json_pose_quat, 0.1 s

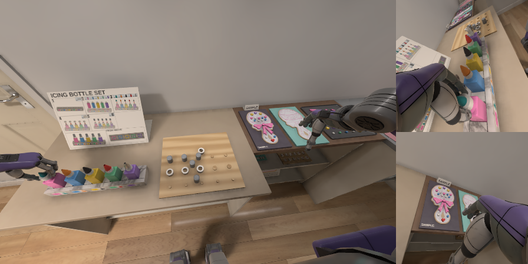R 332 -450 1062, 0 0 -100, 88 -48 0, 96, tips 15 -12 123, 21 106 124, 4 106 125, -13 107 122. L 387 535 938, 0 0 -100, -41 91 0, 27, tips 14 -23 124, 24 -65 126, 6 -65 125, -10 -43 56. Base. Camera 84 -12 1430, 65 -10 -75, -15 -99 0
{"right": {"position": [0.332, -0.450, 1.062], "rotation": [0.002, -0.861, -0.509, 0.000], "gripper": 0.096, "thumb": [0.015, -0.012, 0.123], "index": [0.021, 0.106, 0.124], "middle": [0.004, 0.106, 0.125], "ring": [-0.013, 0.107, 0.122]}, "left": {"position": [0.387, 0.535, 0.938], "rotation": [0.002, -0.211, 0.977, -0.002], "gripper": 0.027, "thumb": [0.014, -0.023, 0.124], "index": [0.024, -0.065, 0.126], "middle": [0.006, -0.065, 0.125], "ring": [-0.010, -0.043, 0.056]}, "base": [0.000, 0.000, 0.000]}

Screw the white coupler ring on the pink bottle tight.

{"left": {"position": [0.386, 0.536, 0.938], "rotation": [-0.002, -0.291, 0.957, 0.000], "gripper": 0.029, "thumb": [0.014, -0.022, 0.124], "index": [0.024, -0.066, 0.126], "middle": [0.006, -0.066, 0.125], "ring": [-0.010, -0.042, 0.056]}}
